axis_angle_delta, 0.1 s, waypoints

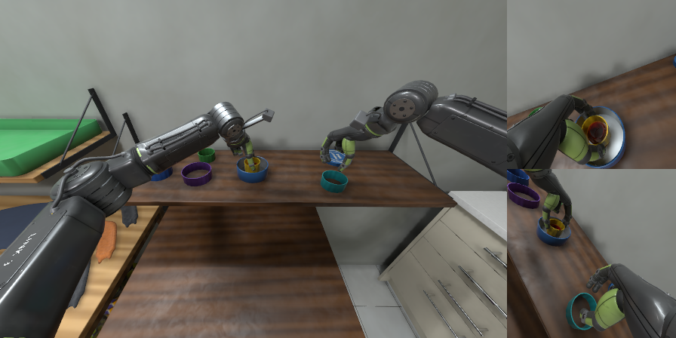R 539 -242 1168, -1 0 -100, 91 42 -1, 38, tips 15 20 124, 24 73 125, 6 73 125, -10 41 66, -21 39 60. L 615 7 1124, 2 -28 -96, -99 -12 2, 50, tips 15 -13 124, 24 -78 126, 7 -78 125, -10 -43 56, -22 -42 51. Base. Head 0 35. Camera 113 -2 1446, 82 0 -58, 0 -100 0

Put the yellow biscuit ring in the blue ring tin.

right position: 0.0 0.0 -0.1; rotation: 0.36 -0.81 0.47 0.5; gripper: 3.7; thumb: 0.0 0.0 0.0; index: 0.0 0.1 0.1; middle: 0.0 -0.1 0.0; ring: 0.0 -0.1 -0.1; little: 0.1 0.0 -0.1
left position: 0.0 0.0 -0.4; rotation: -0.47 -0.45 0.76 0.4; gripper: 3.7; thumb: 0.1 -0.9 -0.1; index: -0.1 0.5 -0.1; middle: 0.0 0.4 -0.1; ring: 0.0 0.1 0.0; little: 0.1 0.2 0.1
base: 0.0 0.0 0.0
head: 0.0 0.1
